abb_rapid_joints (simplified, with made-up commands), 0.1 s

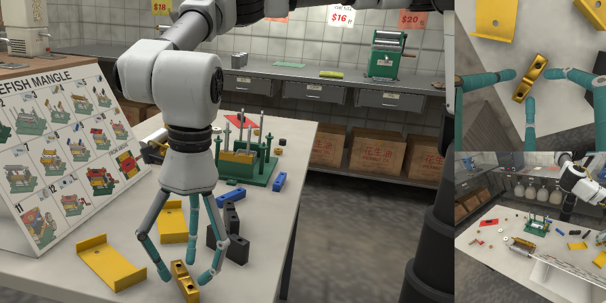R joints 83 14 -106 73 -91 71 49, 541 37 29, -1 0 -100, -98 -19 1, 46, tips 0 -30 199, 26 15 198, -25 15 199. Torso joints 452. Base. Camera 628 553 413, -25 -91 -34, -97 24 6
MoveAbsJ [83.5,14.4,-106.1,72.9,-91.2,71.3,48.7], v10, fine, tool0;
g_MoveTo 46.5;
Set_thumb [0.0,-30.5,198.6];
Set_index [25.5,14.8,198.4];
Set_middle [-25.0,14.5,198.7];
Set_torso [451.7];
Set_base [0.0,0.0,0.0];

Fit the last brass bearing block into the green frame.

MoveAbsJ [82.3,14.4,-106.5,72.5,-92.2,69.8,49.2], v100, fine, tool0;
g_MoveTo 51.9;
Set_thumb [0.0,-32.7,199.2];
Set_index [28.2,15.9,198.8];
Set_middle [-27.6,15.7,199.0];
Set_base [0.1,0.0,0.0];
